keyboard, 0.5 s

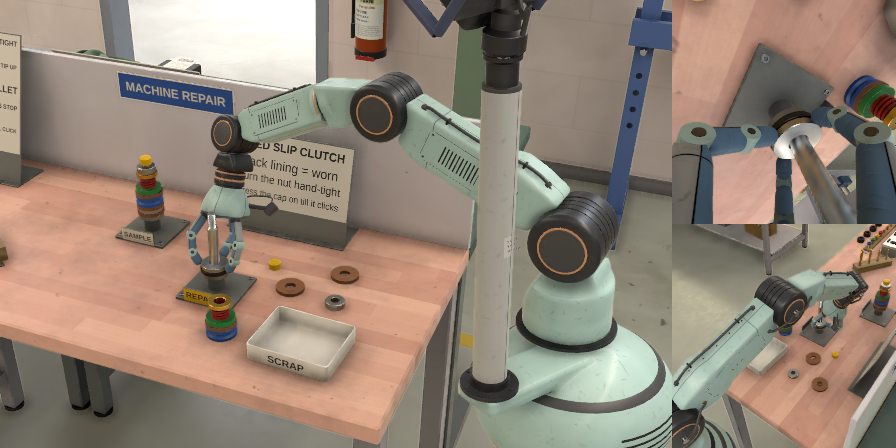R -225 939 1464, -15 92 -36, -33 -39 -86, 47, tips 0 -16 132, 35 20 147, -34 19 147. Base. Camera 1000, 0 50 86, 100 -1 0

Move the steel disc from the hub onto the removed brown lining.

> r2 x18 index -7 -3 1 middle 9 -4 0
